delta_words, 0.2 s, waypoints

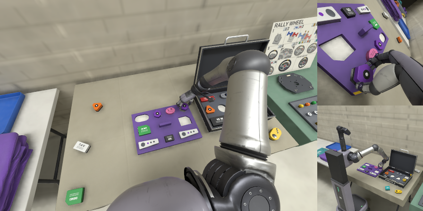R 153 617 392, 0 100 -1, -97 0 -26, 39, tips 13 12 104, 20 63 105, 5 63 105, -9 36 47. Base. Head -14 57. Camera 662, 0 84 54, 100 0 0

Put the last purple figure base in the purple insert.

R left 1 down 2 tipaway 0 close 15t501518496i499492499m500491498r500500500 B500500500
